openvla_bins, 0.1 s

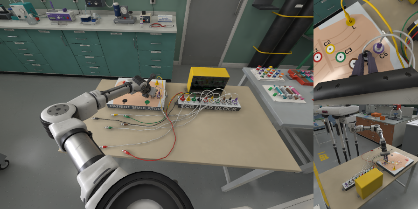R -29 -73 863, 28 16 95, 90 31 -32, 11. Base. Camera 1470, 0 -68 -74

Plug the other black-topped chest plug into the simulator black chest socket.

128 129 128 128 128 128 49 128 128 128
